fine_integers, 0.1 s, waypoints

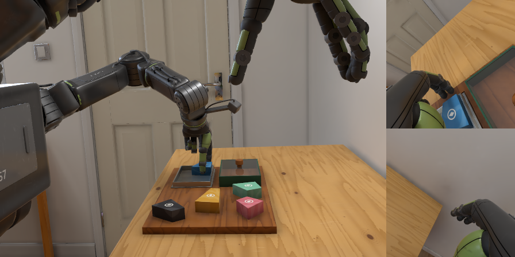R 583 -249 304, 0 0 -100, 100 0 0, 96, tips 15 -12 123, 21 106 124, 4 106 125, -13 107 122, -28 104 102. L 431 344 39, -2 1 -100, -2 -100 -1, 71, tips 15 -4 125, 24 -90 125, 6 -89 125, -10 -41 60, -22 -40 55. Base. Camera 523 -677 324, -11 98 -18, 99 10 -5
58276,-24924,30419,-22203,-22209,37,9600,1495,-1203,12306,2111,10564,12424,395,10632,12533,-1255,10667,12163,-2815,10435,10223,43067,34419,3925,-31342,285,293,7082,1493,-378,12455,2360,-8976,12532,614,-8944,12506,-998,-4120,6002,-2168,-4038,5477,0,0,0

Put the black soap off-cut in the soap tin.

58238,-24947,30422,-22209,-22212,21,9600,1492,-1200,12307,2113,10562,12425,393,10631,12533,-1256,10666,12164,-2816,10434,10224,43079,34389,3998,-31355,139,161,7263,1504,-295,12446,2357,-9001,12528,609,-8968,12501,-998,-4020,6502,-2089,-3930,5923,-27,46,0
